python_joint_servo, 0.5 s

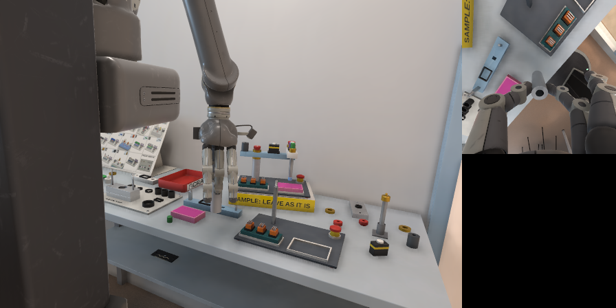R joints -10 41 -24 133 46 21 94, 407 -90 140, -5 -2 -100, -93 -36 6, 22, tips 0 -24 175, 30 96 176, 0 21 177, -30 98 175. Torso joints 914. Base. Camera -300 -292 385, 95 23 -21, 24 -97 4
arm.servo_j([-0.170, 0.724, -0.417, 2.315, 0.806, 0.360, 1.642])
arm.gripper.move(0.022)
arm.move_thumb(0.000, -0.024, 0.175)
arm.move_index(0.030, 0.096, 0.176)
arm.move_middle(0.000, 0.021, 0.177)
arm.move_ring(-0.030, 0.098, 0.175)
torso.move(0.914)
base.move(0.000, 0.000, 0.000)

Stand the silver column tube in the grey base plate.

arm.servo_j([-0.072, 0.608, -0.487, 2.180, 0.327, 0.540, 1.176])
arm.gripper.move(0.007)
arm.move_thumb(0.000, -0.004, 0.168)
arm.move_index(0.030, 0.095, 0.176)
arm.move_middle(0.000, -0.009, 0.164)
arm.move_ring(-0.030, 0.095, 0.176)
